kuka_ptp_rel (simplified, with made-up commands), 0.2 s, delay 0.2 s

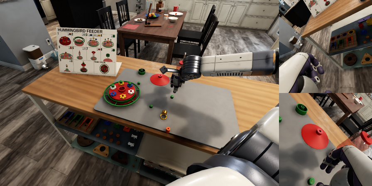R joints -1 102 -17 120 52 -58 83, 457 -483 87, 0 0 -100, 81 -59 0, 27, tips 15 26 124, 24 68 125, 6 68 125, -10 40 66, -22 39 60. L joints 61 92 -76 126 72 -36 16, 451 341 76, 8 -4 -100, -90 42 -9, 23, tips 17 -20 106, 16 -73 108, 6 -44 74, -10 -40 66, -21 -39 59. Torso joints 651. Base. Head -33 44. Camera 120 -43 547, 61 -39 -69, -54 -84 0

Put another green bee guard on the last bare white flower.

R: PTP_REL {A1 0.22, A2 0.23, A3 -0.39, A4 0.07, A5 0.00, A6 0.26, A7 0.16}
L: PTP_REL {A1 0.01, A2 0.09, A3 0.00, A4 0.16, A5 -0.11, A6 -0.01, A7 0.13}
L: GRIP(23.3)
